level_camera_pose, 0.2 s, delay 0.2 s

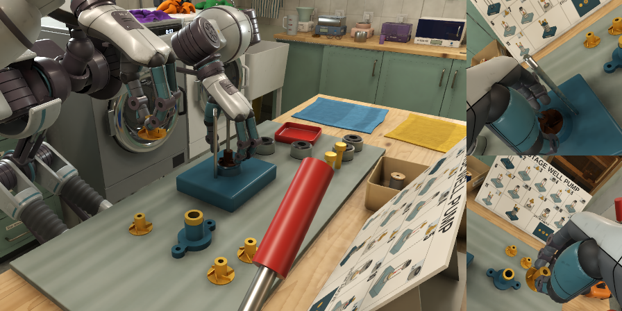R -132 211 582, 1 100 0, 82 -1 -57, 8, tips 21 45 152, 34 73 154, 9 72 154. L -8 369 789, -4 100 3, -81 -5 58, 51, tips 22 -22 153, 34 -94 155, 9 -93 155. Camera 1374, 1 44 90, 100 -1 0
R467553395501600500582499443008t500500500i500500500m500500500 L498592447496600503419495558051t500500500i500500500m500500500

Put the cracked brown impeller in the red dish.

R467553395501600500582499443000t502521492i497488496m500490496 L498592447496600502419496558038t499494500i500508500m500508500
